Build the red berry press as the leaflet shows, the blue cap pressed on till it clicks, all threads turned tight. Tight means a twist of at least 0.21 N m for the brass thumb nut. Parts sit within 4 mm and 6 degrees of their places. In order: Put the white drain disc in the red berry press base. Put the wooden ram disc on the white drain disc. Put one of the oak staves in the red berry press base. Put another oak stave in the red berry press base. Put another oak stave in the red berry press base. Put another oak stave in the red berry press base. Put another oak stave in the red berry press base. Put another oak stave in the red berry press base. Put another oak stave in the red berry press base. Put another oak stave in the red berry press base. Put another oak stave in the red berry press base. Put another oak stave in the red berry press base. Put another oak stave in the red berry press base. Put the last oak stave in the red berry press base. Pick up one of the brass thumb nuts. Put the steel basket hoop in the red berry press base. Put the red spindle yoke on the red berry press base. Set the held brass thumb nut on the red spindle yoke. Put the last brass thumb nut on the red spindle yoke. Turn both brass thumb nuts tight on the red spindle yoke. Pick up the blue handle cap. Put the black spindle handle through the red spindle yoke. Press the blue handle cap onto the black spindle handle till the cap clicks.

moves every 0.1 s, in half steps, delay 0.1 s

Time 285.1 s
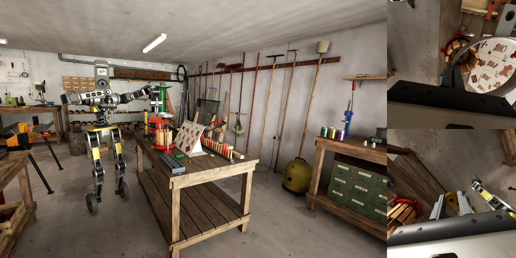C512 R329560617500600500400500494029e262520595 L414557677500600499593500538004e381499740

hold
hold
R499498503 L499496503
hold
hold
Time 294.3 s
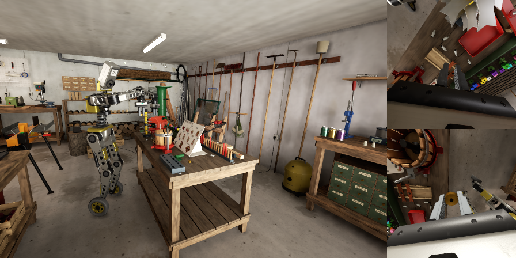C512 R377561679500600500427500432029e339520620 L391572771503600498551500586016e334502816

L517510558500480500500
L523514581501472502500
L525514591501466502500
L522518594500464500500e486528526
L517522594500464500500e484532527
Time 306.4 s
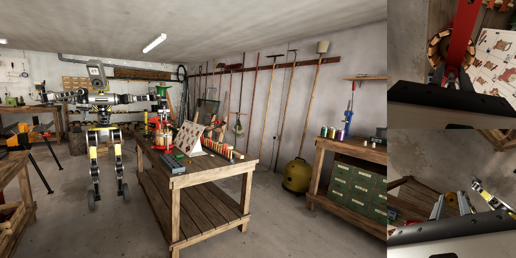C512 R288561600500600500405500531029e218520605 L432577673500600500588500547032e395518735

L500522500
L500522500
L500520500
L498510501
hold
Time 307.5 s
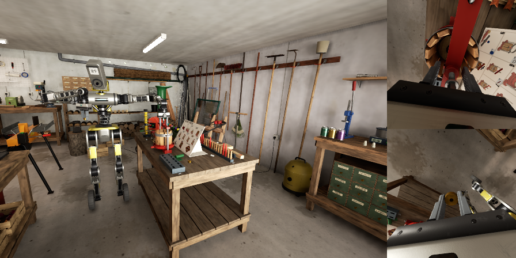C512 R288561600500600500405500531029e218520605 L431583673500600500588500547052e395520734

L499488503e500490500
L498464501
L499438498
L500420500
L500410500
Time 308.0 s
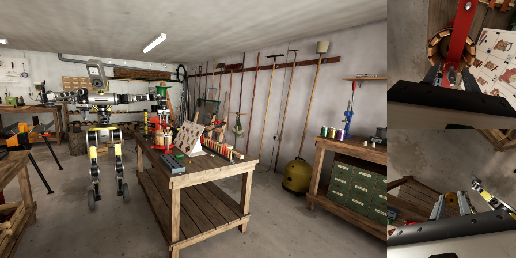C512 R288561600500600500405500531029e218520605 L431572673500600500588500547052e395516735

L500408500
L500420500
L500436500
L500458500
hold
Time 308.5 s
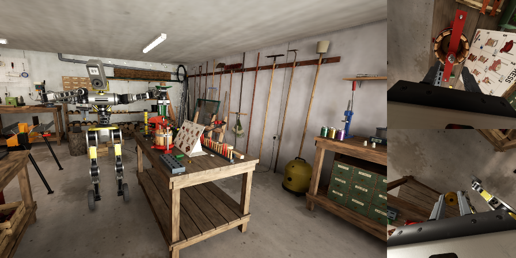C512 R288561600500600500405500531029e218520605 L431552673500600500588500547052e394511733

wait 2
L500500500
hold
B504500500
B510500500
B518500501
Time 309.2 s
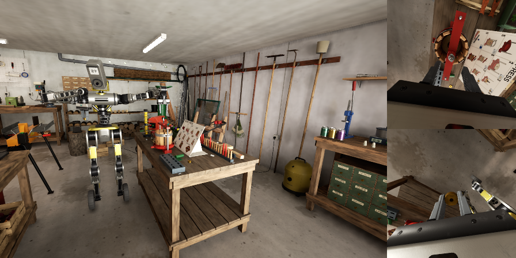C512 R288561600500600500405500531029e218520605 L431552673500600500588500547052e394511733

B525500501
B532500501
B538500501
B544500501
B550500502
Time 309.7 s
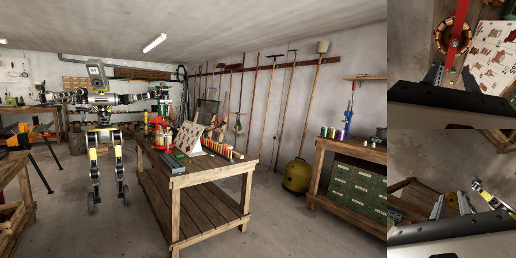C512 R295561588500600500405500531029e225520592 L438552661500600500588500547052e400511720

B555500502
B560500502
B564500502
B567500502
B570500502
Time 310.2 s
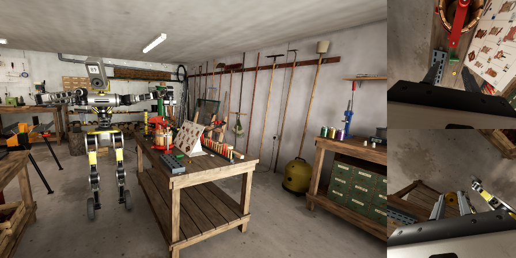C512 R311561558500600500405500530029e243520558 L454552632500600500588500548052e418511688

B571500502
B572501502
B573501502
B573500502
B572500502
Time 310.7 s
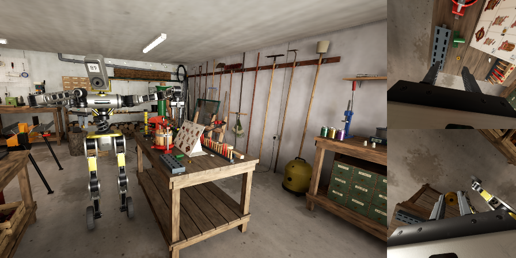C512 R328561527500600500404500530029e258520530 L471552602500600500588500548052e432511661

B570500502
B567500502
B564500502
B560500502
B556500502
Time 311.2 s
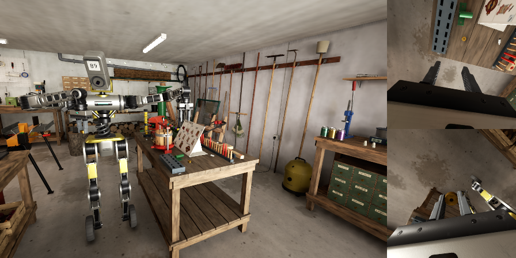C512 R348561492500600500404500529029e280520492 L490552568500600500587500549052e452511624

B551500502
B545500501
B538500501
B532500501
B526500501
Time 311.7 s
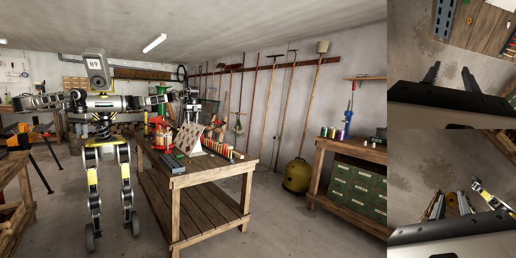C512 R360561471500600501404499528029e290520474 L501552548500600500587500550052e462511607

B519500501
B511500500
B504500501
B500500509
B499500523
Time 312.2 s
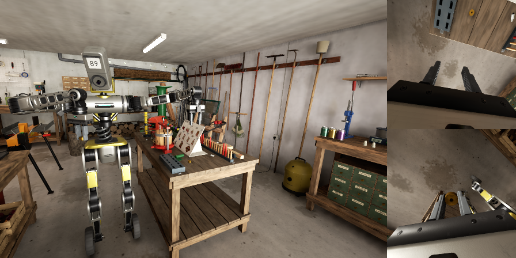C512 R365561464500600500404500528029e295520466 L506552542500600500587500550052e466511601

R503500501 B500500538
L501502504 B501500551
R503500501 L501500504 B501500561
B500500569
R501498502 L501500502 B500500573
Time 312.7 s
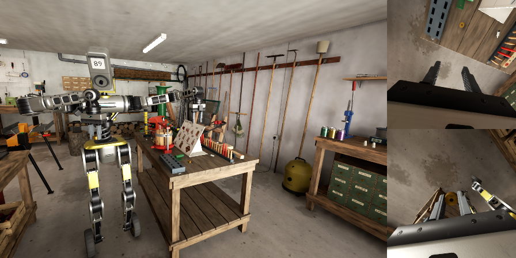C512 R384561470500600500401500511029e318520460 L509552572500600500577500564052e459511626

B500500573
B500500569
B500500563
B500500554
B500500541
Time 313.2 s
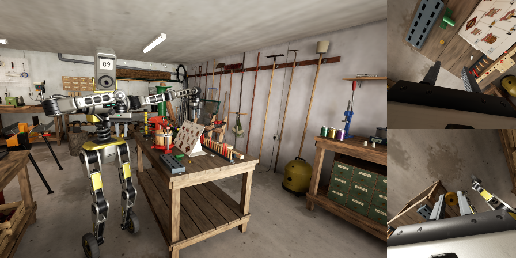C512 R410561486499600500401499485029e348520458 L506552616500600500558500582052e444511654

R499500498 B500500527
L500498496 B500500512
R497500497
L500500496
hold
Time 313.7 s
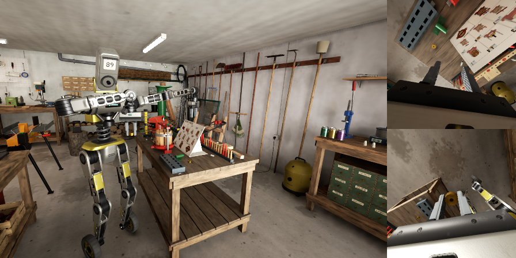C512 R416561491500600500402500479029e354520459 L503552626500600500552500585052e440511659

hold
hold
L498528488500500500492
L497558474500498500500
L495582463
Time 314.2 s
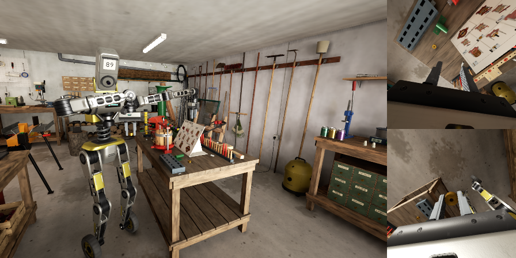C512 R416561491500600500402500479029e353520459 L503556624500600500552500585044e440511659

L494590460500498500500
L493596458500496500500
L494596455
L494596455497498499500
L492596456497498499500e516520475
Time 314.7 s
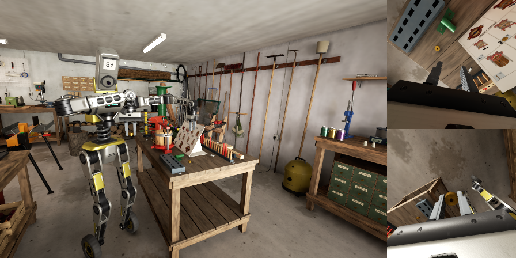C512 R416561491500600500402500479029e353520459 L501583612500600500550500587044e444519655

L493596458500496500500
L493594458500496500500
L493596458
L495594457499498498500
L494594455500496500500
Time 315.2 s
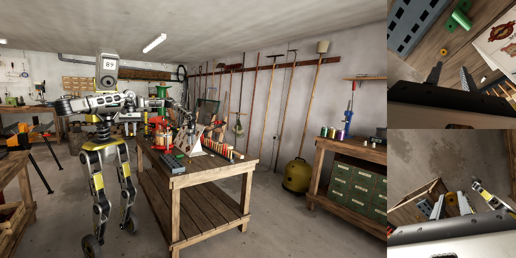C512 R416561491500600500402500479029e353520459 L499609600500600500547500588044e449527644

L493592458
L495580468499498498500
L497562480
L499532492
L501510497
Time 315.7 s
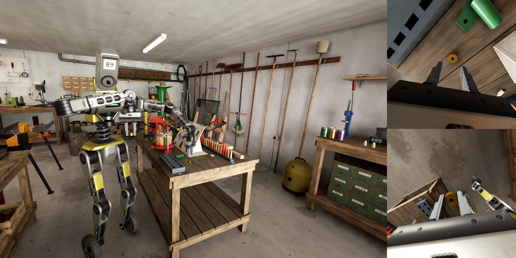C512 R416561491500600500402500479029e353520459 L498628593500600500546500589044e451537634

hold
hold
L496520506
L493540511
L495548510
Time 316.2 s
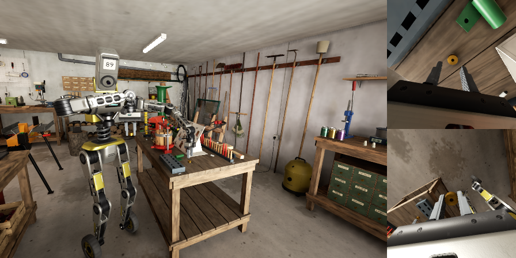C512 R416561491500600500402500479029e353520459 L497631594500600500546500589044e451537634

L500544504
L502540499
L502534499
L500520500
hold
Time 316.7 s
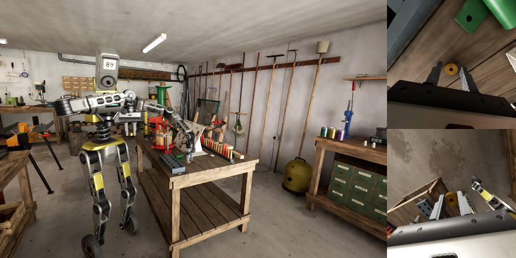C512 R416561491500600500402500479029e353520459 L497641595500600500546500589044e450545630

hold
L500498500501498502460
L500500500501500502460
L499500498500500500460
L500500500500500500490
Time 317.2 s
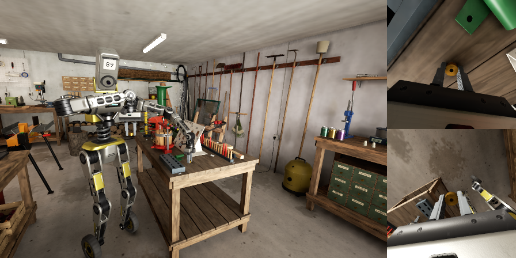C512 R416561491500600500402500479029e353520459 L497641595500600500546500589027e450545629

L500496500500500500490
L500470500500500500490e506474511
L502438499
L500412500
L499400503
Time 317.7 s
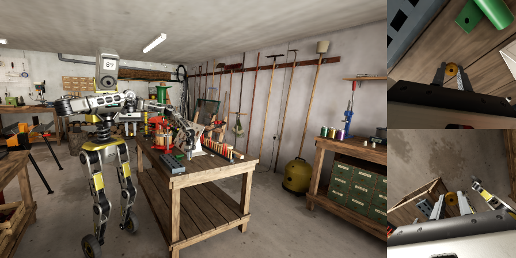C512 R416561491500600500402500479029e353520459 L497630594500600500545500589027e451537634

L501394502
L500394500
L499394498
L500394500
L500394500
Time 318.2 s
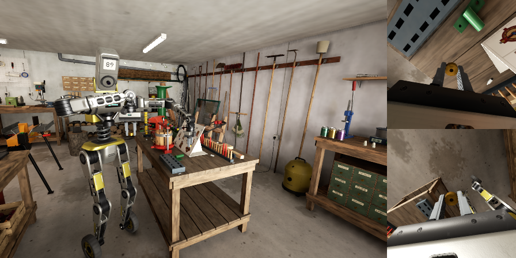C512 R416561491500600500402500479029e353520459 L497601595500600500545500589027e449524643

L500396500e492456514
L500396500
L500394500
L500394500
L500398500
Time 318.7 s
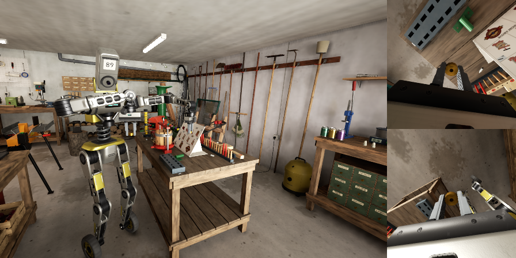C512 R416561491500600500402500479029e353520459 L497573595500600500545500589027e447514646

L500414500
L500434500
L502464499
hold
hold
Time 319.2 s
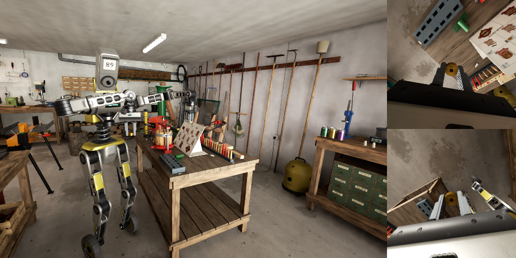C512 R416561491500600500402500479029e353520459 L497559595499600500545500589027e447509645

hold
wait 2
B500500502
B500500508
B500500517
B500500527
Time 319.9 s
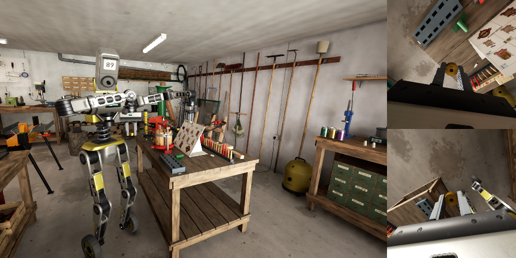C512 R417561492500600500403500477029e354520459 L497559597500600500544500590027e446509646

L499500503 B500500537
B500500546
R501500502 B500500553
L501500502 B500500560
B500500566
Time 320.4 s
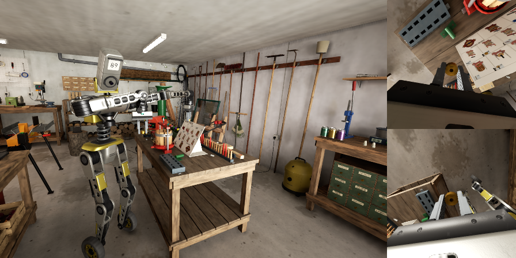C512 R432561508499600500409500460029e377520464 L491559626500600500527500596027e431509666

R501498502 L499500503 B500500571
B500500576
B500500579
R500500500 B500500581
B500500582
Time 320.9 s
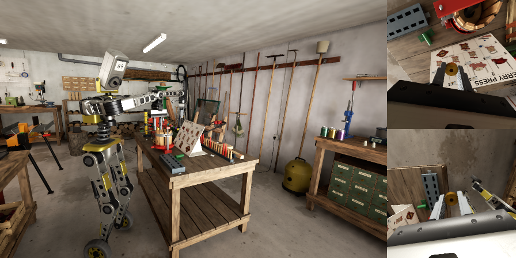C512 R448561537499600500424499435029e408520480 L471559667500600500499500600027e402509688

B500500582
B500500581
B500500579
B500500575
B500500570
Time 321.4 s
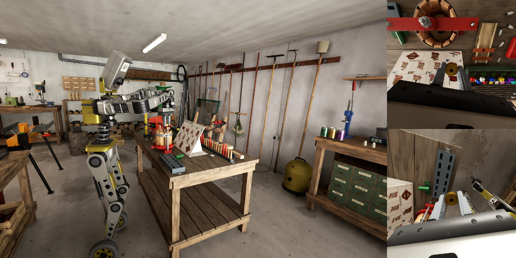C512 R455561572499600500446499416029e434520505 L439559703500600500469500595027e367509702

B500500565
B500500559
B500500552
B500500543
R501500497 L502498499 B500500535
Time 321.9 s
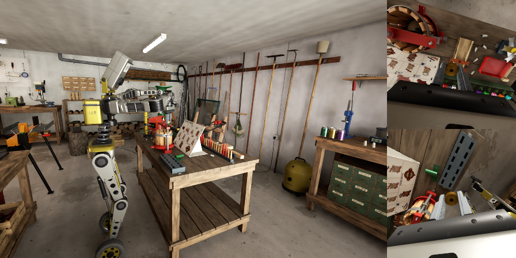C512 R454561596500600500465499406029e447520526 L411559721500600500450500587027e341509706

B500500526
B500500517
R499498498 L503500497
hold
R501500497
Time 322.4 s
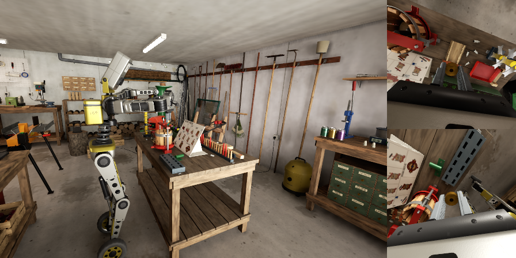C512 R453561602500600500470500405029e450520532 L404559724500600500445500584027e334509705

hold
hold
hold
hold
R499500513500474500500 L513504478500484500500
R495502527500444500500 L526510454500466500500
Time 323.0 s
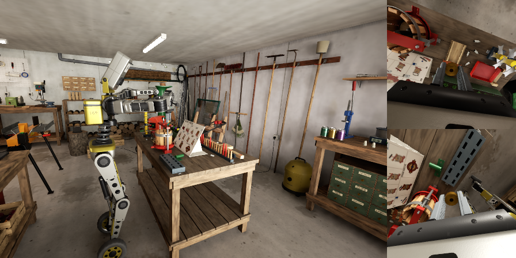C512 R453561602500600500472500404029e450520532 L404559724500600500444500583027e335509705

R493504539500424500500 L536516436500452500500
R492506543500414500500 L541520427500444500500
R491504546500408500500 L544520422500440500500
R491504546500408500500e496494540 L543520425499442498500
R491504546502408499500 L532520443499456498500
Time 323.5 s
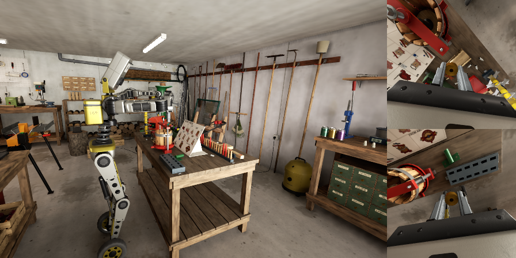C512 R451562613499600499545500410029e449521542 L414564706500600500412500548027e341509704

R491504546501406497500 L519522465500470500500
R491504546499406498500 L509514484
R491504546500408500500 L502506495500496500500
R491504546500408500500
R491504546502406499500
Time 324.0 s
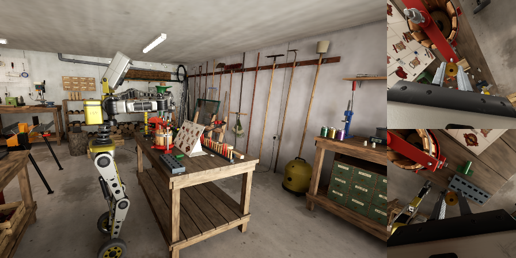C512 R449563625500600500597500475029e447521554 L418567699500600500405500531027e346509703

R491504546500406500500e485494542
R491504546500406500500e484492542
R491502546499406498500e481492541
R491504546501408497500 L500500500
R491504546502408499500
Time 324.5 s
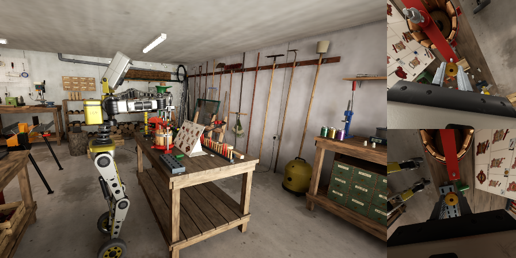C512 R447564639501600500577500564029e442520568 L418567699500600500405500531027e346509703

R492506543500410500500
R493510534500428500500
R494516525500450500500
R498512511500474500500
hold
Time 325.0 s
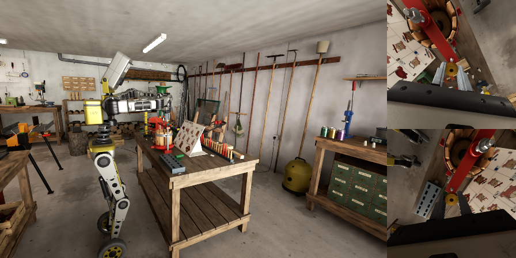C512 R445567647500600500532500595029e438521575 L418567699500600500405500531027e346509703

hold
hold
hold
R502520499 L500520500
R505540496 L498540501
R505544496 L498544501e499510503
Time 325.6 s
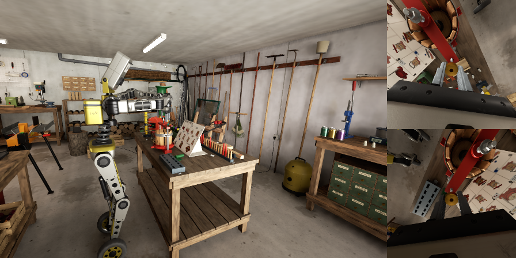C512 R445570646500600500531500595029e438524575 L418570699500600500405500531027e346511703

R506536498 L498534501
R502528499 L499526498
R502520499500506500500 L499520498500506500500
R500510500500542500500e501498497 L500512500500542500500
R500508500500580500500 L500506500500582500500
